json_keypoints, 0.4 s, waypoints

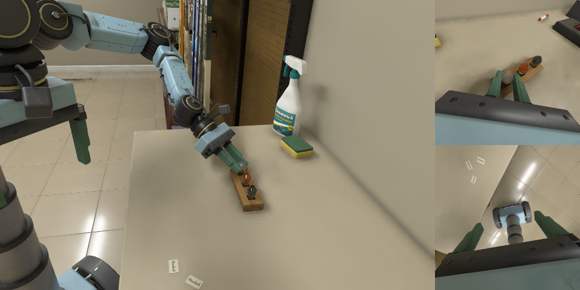R 416 -21 242, 0 0 -100, 0 -100 0, 110. L 489 424 47, 85 1 -52, 1 -100 0, 24. Camera 794 -171 492, -47 73 -50, 83 56 4
{"right": {"points": [416.0, -20.7, 362.4, 416.0, 44.3, 242.4, 416.0, -85.7, 242.4]}, "left": {"points": [386.8, 423.8, 109.3, 489.3, 402.7, 46.8, 489.0, 446.3, 46.7]}}

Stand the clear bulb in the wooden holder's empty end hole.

{"right": {"points": [416.0, -20.5, 362.3, 416.0, 44.5, 242.3, 416.0, -85.5, 242.3]}, "left": {"points": [386.8, 424.0, 104.1, 489.5, 404.3, 41.8, 489.2, 444.9, 41.7]}}
